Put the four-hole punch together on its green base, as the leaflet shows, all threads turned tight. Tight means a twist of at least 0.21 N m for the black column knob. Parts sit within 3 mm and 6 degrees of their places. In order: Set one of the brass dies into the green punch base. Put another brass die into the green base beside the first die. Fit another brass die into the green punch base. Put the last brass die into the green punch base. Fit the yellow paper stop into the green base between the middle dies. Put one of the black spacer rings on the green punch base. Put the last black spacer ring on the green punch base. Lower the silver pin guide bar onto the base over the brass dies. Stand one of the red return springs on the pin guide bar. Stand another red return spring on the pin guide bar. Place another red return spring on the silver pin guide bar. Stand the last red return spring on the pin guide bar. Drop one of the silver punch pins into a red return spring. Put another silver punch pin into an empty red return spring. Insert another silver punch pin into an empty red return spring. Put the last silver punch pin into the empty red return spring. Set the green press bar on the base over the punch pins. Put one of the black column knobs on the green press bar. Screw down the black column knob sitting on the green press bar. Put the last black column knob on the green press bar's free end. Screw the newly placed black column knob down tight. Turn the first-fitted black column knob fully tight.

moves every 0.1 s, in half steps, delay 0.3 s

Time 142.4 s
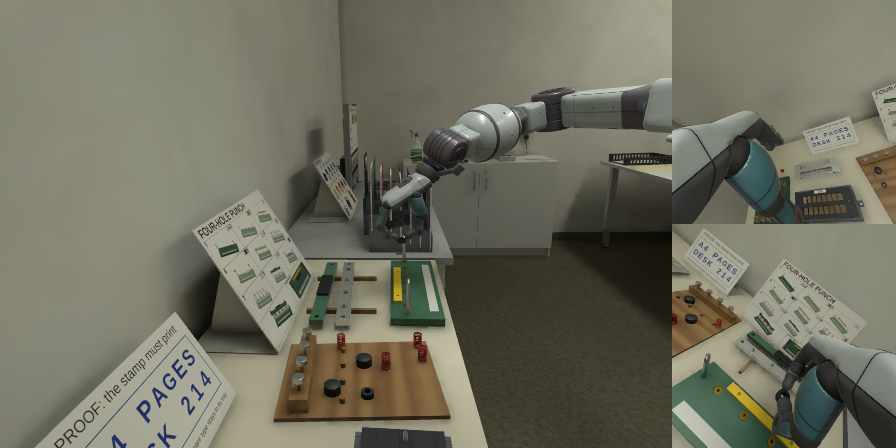C515 R540584511500600500400500493005t524538634i527573636m508555583e663510573 L529474352500600500598500521119t522514652i530370654m506370654e611472271

R516506607
R516514604e542510502 Le500498500
R515522594500502500500
R508530563
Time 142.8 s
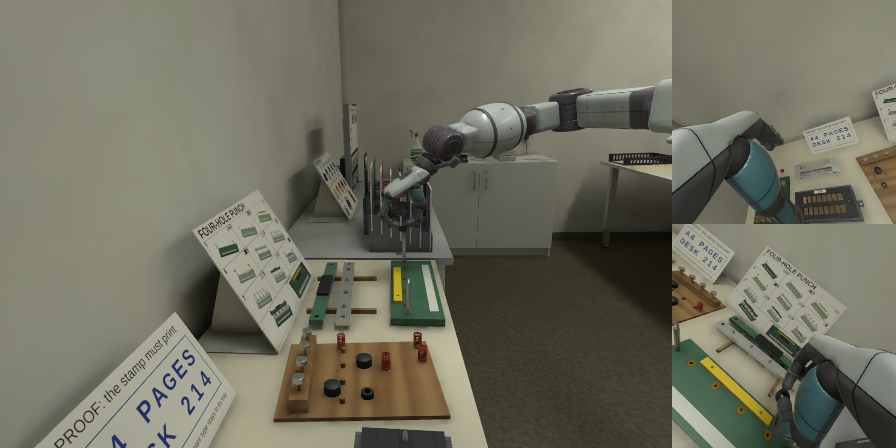C515 R544583534500600500400500493005t524538634i527573636m508555583e676510575 L529474352500600500598500521119t522514652i530370654m506370654e611472271

R506538531
R502524510
R500510503
hold
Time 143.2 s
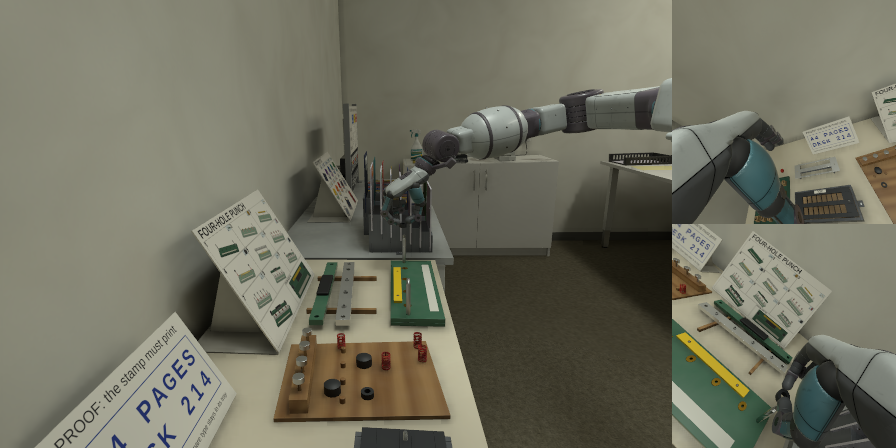C515 R547588553500600499400500494005t524538634i527573636m508555583e683512576 L529474352500600500598500521119t522514652i530370654m506370654e611472271

hold
hold
R501502499
R503504497
